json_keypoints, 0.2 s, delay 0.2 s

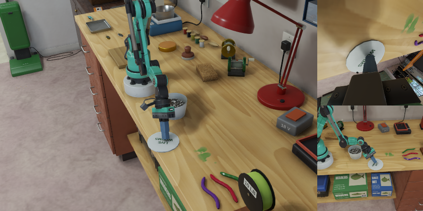R 141 -331 900, 10 -49 -86, 74 -55 40, 0. Camera 303 -1251 1632, -16 82 -55, 99 14 -7
{"arm": {"points": [128.2, -272.2, 1004.0, 133.4, -325.7, 896.2, 148.1, -336.6, 904.2]}}

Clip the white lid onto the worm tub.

{"arm": {"points": [132.5, -281.7, 1000.3, 137.3, -334.6, 892.3, 152.1, -345.6, 900.2]}}
